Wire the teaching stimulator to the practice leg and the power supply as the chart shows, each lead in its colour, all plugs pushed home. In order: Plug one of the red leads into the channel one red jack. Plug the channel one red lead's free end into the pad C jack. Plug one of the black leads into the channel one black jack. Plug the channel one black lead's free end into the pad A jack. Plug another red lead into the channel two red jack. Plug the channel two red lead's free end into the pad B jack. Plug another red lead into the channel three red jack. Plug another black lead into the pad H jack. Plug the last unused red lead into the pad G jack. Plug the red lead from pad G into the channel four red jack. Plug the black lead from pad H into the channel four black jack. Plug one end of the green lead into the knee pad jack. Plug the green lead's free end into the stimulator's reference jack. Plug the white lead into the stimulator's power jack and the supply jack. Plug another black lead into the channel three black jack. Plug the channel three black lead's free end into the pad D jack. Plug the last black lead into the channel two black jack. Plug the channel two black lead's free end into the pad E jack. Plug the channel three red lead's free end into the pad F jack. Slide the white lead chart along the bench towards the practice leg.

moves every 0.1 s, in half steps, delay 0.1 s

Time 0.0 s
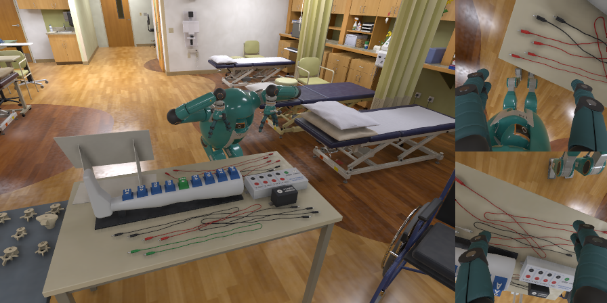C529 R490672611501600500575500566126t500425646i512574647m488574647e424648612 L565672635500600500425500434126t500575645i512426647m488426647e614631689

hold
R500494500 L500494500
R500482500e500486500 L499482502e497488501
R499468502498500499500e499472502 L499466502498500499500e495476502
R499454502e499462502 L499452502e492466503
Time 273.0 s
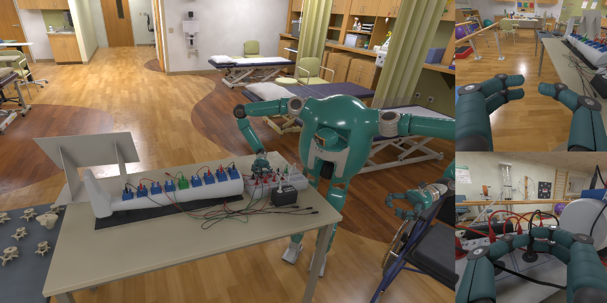C529 R550706554490495401401493511002t500489629i512508630m488509630e521645629 L653666438407528476475500597019t500519630i512483630m488483630e757612494

R500504500
hold
hold
R500502500
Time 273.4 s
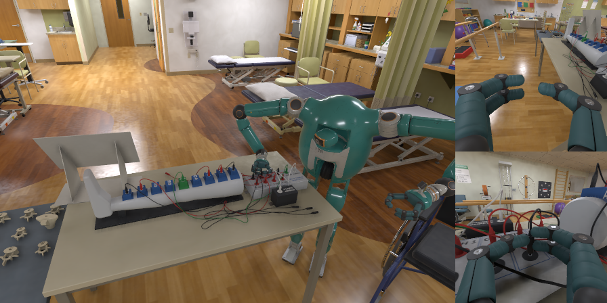C529 R550707554490496401401493511002t500489629i512508630m488509630e521645628 L653666437407528476475500597019t500519630i512483630m488483630e757613494

R500508500
R500514500
R499520502
R499520502
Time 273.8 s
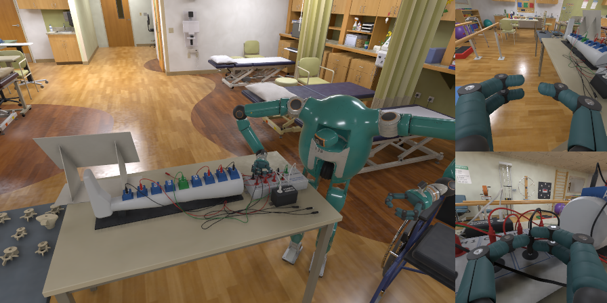C529 R550707554490495401401493511002t500489629i512508630m488509630e521646627 L653666438407528476475500597019t500519630i512483630m488483630e757612494

R499518502
R499520502
hold
hold
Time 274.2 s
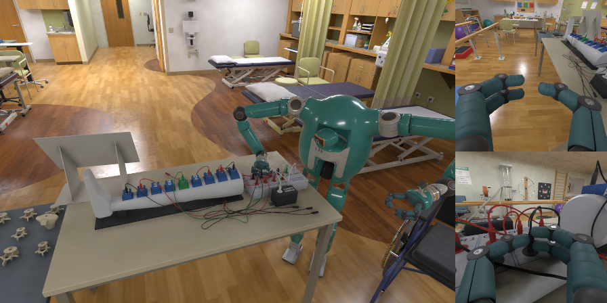C529 R550709554490494401401493511002t500489629i512508630m488509630e521648627 L654666438407528476475500597019t500519630i512483630m488483630e757613494

R500506500502500501500
R499508502t500511492i500492494m500490494
Rt500500498i500502498m500501498
R500502504t500493501i500509500m500508500
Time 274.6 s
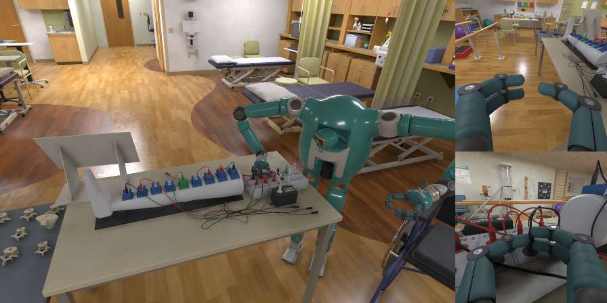C529 R550708554490494401401493511002t500489629i512508630m488509631e521647627 L653666438407528476475500597019t500519630i512483630m488483630e757613494

R500488520500498500500t500492501i500510501m500509500
R499466532497496501500t500493501m500508501
R492438529492488503500t500497500i500503501m500503501
R484414512488482503500
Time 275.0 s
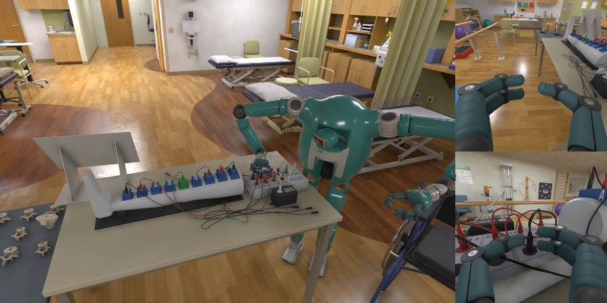C529 R550705558491494401401492509018t500482630i512517630m488517630e521644630 L653666437407528476475500597019t500519630i512483630m488483630e757612494

R484400482490476507500t500501500
R490396452499470508500
R504406430509470508500
R519418417519472511500
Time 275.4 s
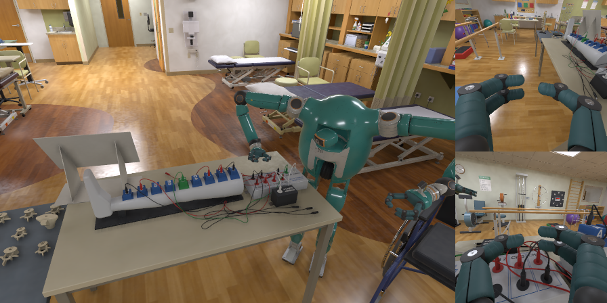C529 R548682553512490401401488490019t500482630i512518631m488518631e524619641 L653666437407528476475500597019t500519630i512483630m488483630e757612494

R530432411527472512500
R536442407534472513500
R544454404536474513500
R551464402534474517500
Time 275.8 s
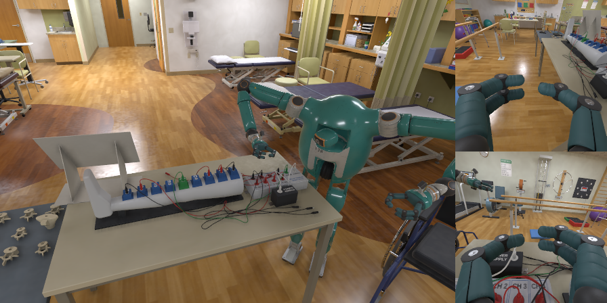C529 R554669536529509405406484469019t500482630i512518631m488518631e526611643 L653666438407528476475500597019t500519630i512483630m488483630e757612494

R557480409530476517500e474496425
R560494417527476518500
R568508420525476522500
R575528424525478524500
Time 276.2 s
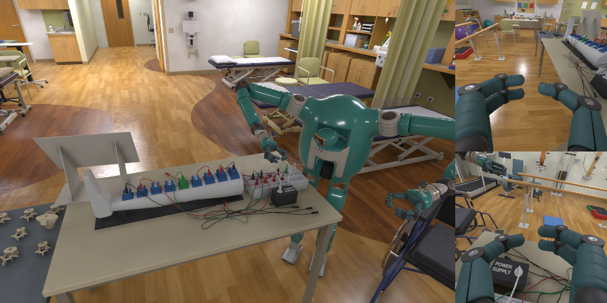C529 R568665514544537419418480446019t500482630i512518631m488518631e521606620 L653666437407528476475501597019t500519630i512483630m488483630e757612494

R582540431526482525500
R585552445531488524500
R584560467539500521500e531482365
R578562486544512519500
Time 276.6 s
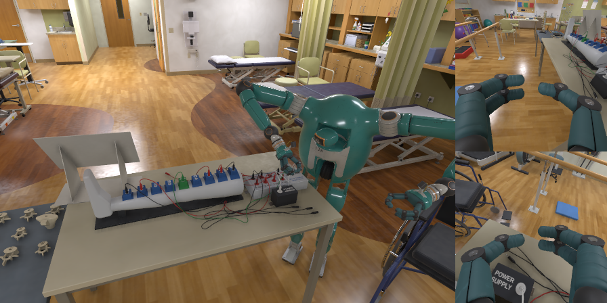C529 R586675501544562435429480433019t500482630i512518631m488518631e526600589 L653666437407528476475500597019t500519630i512483630m488483630e757612494

R570562500547520518500
R560556509547526518500
R554560517549530517500e576484391
R548560521548532515500e581490400
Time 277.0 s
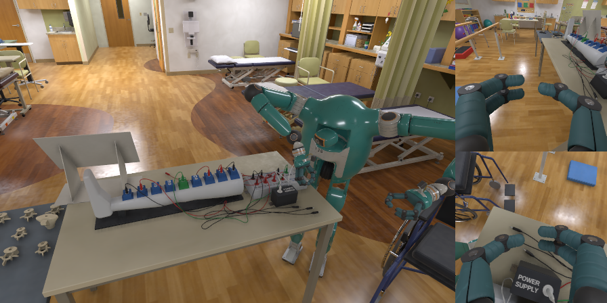C529 R599688501527584452422491439019t500482630i512518631m488518631e534599570 L653666438407528476475500597019t500519630i512483630m488483630e757612494

R546562520548534515500
R546566520546534514500
R544572515542530514500
R539578511536526512500
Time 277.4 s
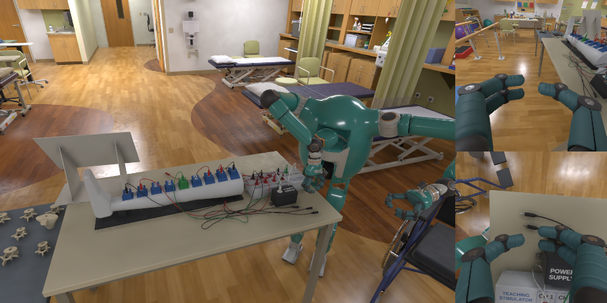C529 R609702506508598481409500459019t500482630i512518631m488518631e552601550 L653666438407528476475500597019t500519630i512483630m488483630e757612494

R529572504525520507500
R519562497514512504500
R509540495505504502500
hold
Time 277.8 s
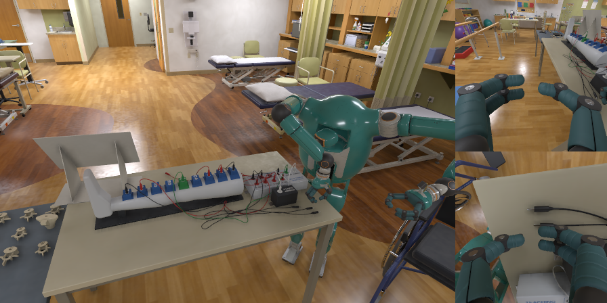C529 R615719508500600501404501474019t500482630i512518631m488518631e565615538 L653666437407528476475500597019t500519630i512483630m488483630e757612494

R500502500500500500500
hold
hold
R503510484
R505524463498502499500
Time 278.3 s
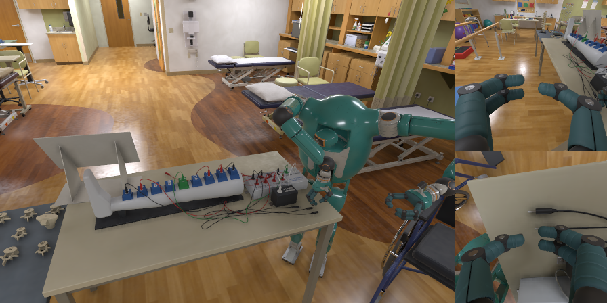C529 R615720507500600501404500474019t500482630i512518631m488518631e565616538 L653666438407528476475500597019t500519630i512483630m488483630e757612494

R507538464
R503542477497502501500e520530489
R502532490e516518494
R502512496
